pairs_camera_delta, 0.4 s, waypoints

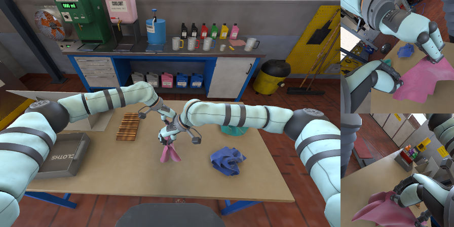R -9 123 546, 0 69 72, -100 -3 3, 0, tips 14 36 103, 18 48 104, 4 49 104. L -6 52 613, 0 69 72, -100 -3 3, 0, tips 15 -39 101, 17 -48 105, 3 -47 105. Base. Head 0 45. Camera 1504, 0 -69 -72

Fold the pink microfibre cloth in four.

R: position x=+0 y=-12 z=-13 rotation rx=-0.1 ry=+0.0 rz=+0.0 thumb thumb_x=+4 thumb_y=+30 thumb_z=-18 index index_x=-2 index_y=-21 index_z=-11 middle middle_x=+0 middle_y=-9 middle_z=-4 | L: position x=+1 y=-12 z=-13 rotation rx=+0.2 ry=-0.1 rz=+0.1 thumb thumb_x=+3 thumb_y=-27 thumb_z=-18 index index_x=-1 index_y=+22 index_z=-12 middle middle_x=+1 middle_y=+10 middle_z=-5 | base forward=+0 left=+0 turn_left=+0.0
